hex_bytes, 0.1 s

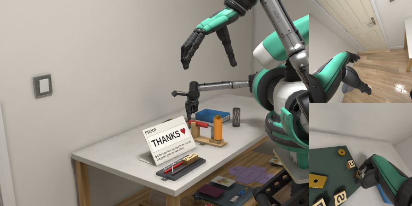R 170 619 1988, 0 100 1, -2 -1 100, 12, tips 15 28 125, 15 66 126, 6 43 74, -10 40 66, -21 39 60. L 132 142 915, -1 100 0, 100 1 -4, 96, tips 15 12 123, 21 -106 124, 4 -106 125, -13 -107 122, -28 -104 102. Base. Camera 652, -1 25 97, 100 4 0

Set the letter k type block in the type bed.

8008007CB800800800FFF8008527E980C7AD7E9800800800800800800800800800800800800800800800000800800800800800800800800800800800800800800800800800800
